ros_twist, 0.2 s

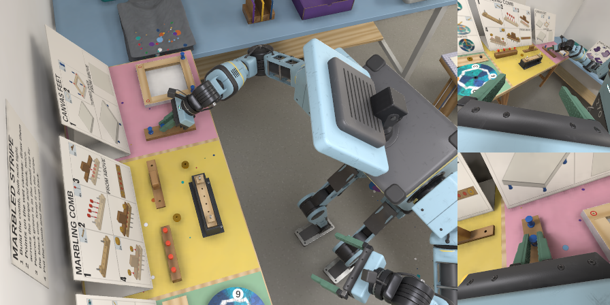R 527 -531 38, 71 -28 -64, -36 -93 0, 14. L 432 176 256, 30 -86 -41, -92 -38 13, 110. Base. Camera 817 310 1321, -28 -42 -86, -83 56 0

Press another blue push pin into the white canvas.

right_twist: {linear: {x: 0.000, y: 0.000, z: 0.030}, angular: {x: 0.00, y: 0.00, z: 0.00}}
right_gripper: {position: 0.000}
left_twist: {linear: {x: 0.000, y: 0.000, z: 0.000}, angular: {x: 0.00, y: 0.00, z: 0.00}}
left_gripper: {position: 0.110}
cmd_vel: {linear: {x: 0.000, y: 0.000}, angular: {z: 0.00}}
